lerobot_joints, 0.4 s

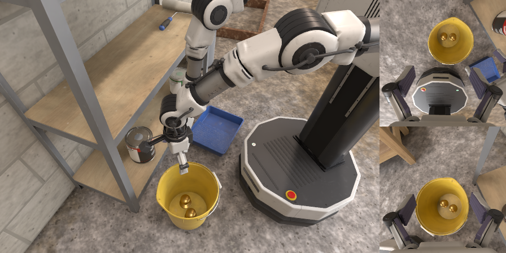R joints 80 -2 74 136 -42 24, 619 -128 501, 54 48 -69, 47 -85 -23, 96. L joints 90 -24 43 0 -47 23, 646 -2 616, 0 0 -100, 0 -100 0, 96. Torso joints 547. Camera 771 394 1261, -25 -60 -76, -92 39 0
{"right_j1.pos": 79.8, "right_j2.pos": -1.8, "right_j3.pos": 73.7, "right_j4.pos": 136.3, "right_j5.pos": -41.8, "right_j6.pos": 23.5, "right_grip.pos": 100, "left_j1.pos": 90.1, "left_j2.pos": -23.6, "left_j3.pos": 43.3, "left_j4.pos": 0.1, "left_j5.pos": -46.7, "left_j6.pos": 23.4, "left_grip.pos": 100, "t1.pos": 547.0}

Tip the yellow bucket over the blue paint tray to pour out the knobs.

{"right_j1.pos": 80.2, "right_j2.pos": -1.8, "right_j3.pos": 74.2, "right_j4.pos": 136.4, "right_j5.pos": -41.9, "right_j6.pos": 23.4, "right_grip.pos": 100, "left_j1.pos": 90.4, "left_j2.pos": -23.6, "left_j3.pos": 43.5, "left_j4.pos": 0.2, "left_j5.pos": -46.7, "left_j6.pos": 23.4, "left_grip.pos": 100, "t1.pos": 503.5}
